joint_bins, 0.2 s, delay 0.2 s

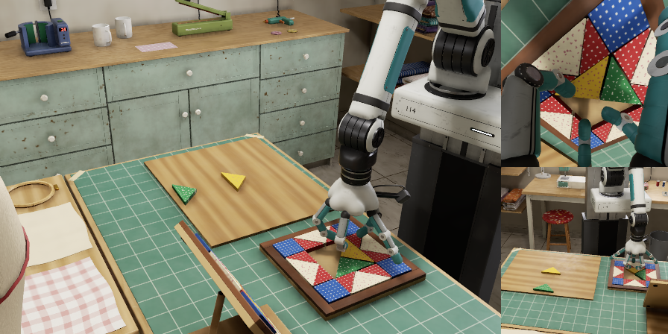R joints -5 34 119 0 27 21, 508 41 51, 0 0 -100, 96 -26 0, 46, tips 0 -31 133, 111 -36 131, 18 25 133, -18 25 133, -111 -36 130. Torso joints 767. Base. Camera 1314 585 727, -61 -64 -47, -73 69 1

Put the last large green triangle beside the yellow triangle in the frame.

150 132 119 127 132 180 76 128 128 128 128 128 128 128 128 128 128 128 128 128 128 128 128 128 128 128
